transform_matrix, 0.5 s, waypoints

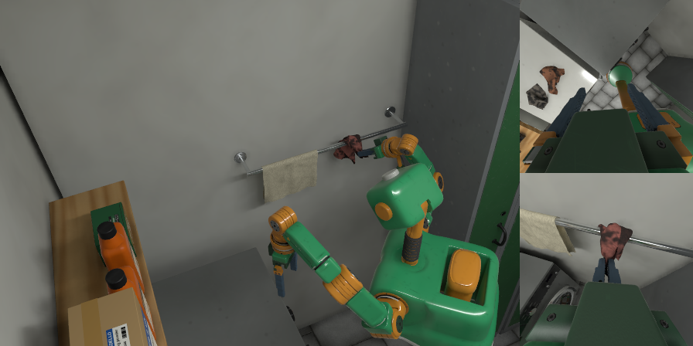R 300 -443 1247, 70 -38 -60, -52 -85 -6, 5. L 337 180 1278, 0 0 -100, 0 -100 0, 80. Camera -15 921 2356, 36 -67 -65, -91 -41 -9
right matrix: 0.492 -0.517 0.701 0.300 -0.351 -0.854 -0.383 -0.443 0.796 -0.057 -0.602 1.247; gripper: 0.005
left matrix: 1.000 0.003 -0.001 0.337 0.003 -1.000 0.000 0.180 -0.001 0.000 -1.000 1.278; gripper: 0.080

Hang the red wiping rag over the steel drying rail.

right matrix: 0.516 -0.518 0.683 0.300 -0.365 -0.854 -0.371 -0.442 0.775 -0.058 -0.629 1.239; gripper: 0.004
left matrix: 1.000 0.003 0.001 0.337 0.003 -1.000 -0.002 0.181 0.001 0.002 -1.000 1.278
